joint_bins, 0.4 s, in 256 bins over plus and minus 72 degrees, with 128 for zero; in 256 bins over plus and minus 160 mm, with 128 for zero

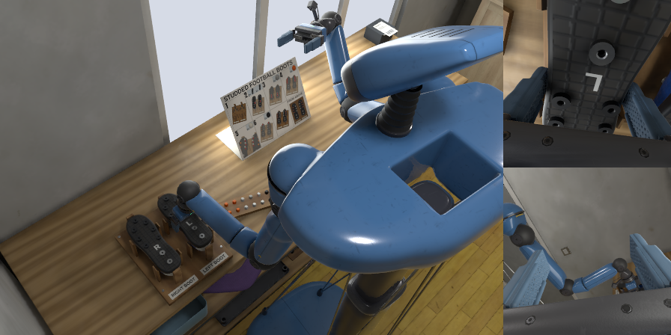R joints 17 47 80 117 -110 148, 565 -167 1445, -26 96 13, 93 29 -24, 94. L joints 15 4 97 1 -91 -7, 484 320 915, 16 2 -99, -13 99 0, 87. Torso joints 809. Base. Camera -356 683 2388, 49 -38 -79, -57 -82 4

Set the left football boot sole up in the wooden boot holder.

128 128 128 128 128 128 255 128 128 124 128 132 128 209 128 128 128 128
